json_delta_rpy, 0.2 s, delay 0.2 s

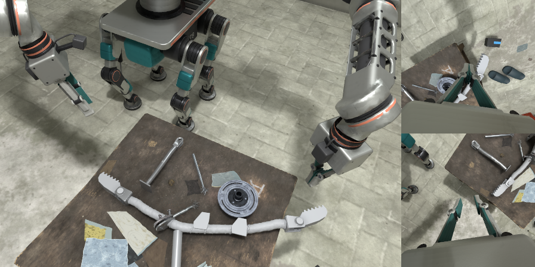R 617 133 174, -13 26 -96, 67 74 11, 36. L 522 736 126, -1 -1 -100, 63 77 -2, 0. Camera 967 628 750, -56 -25 -79, -45 89 4

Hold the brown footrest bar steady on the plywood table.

{"right": {"position": {"x": 10.3, "y": 12.5, "z": -6.3}, "rotation": {"roll": 2.8, "pitch": 1.6, "yaw": -7.2}}, "left": {"position": {"x": 20.8, "y": 23.7, "z": -10.8}, "rotation": {"roll": -0.1, "pitch": 0.0, "yaw": -5.7}}}
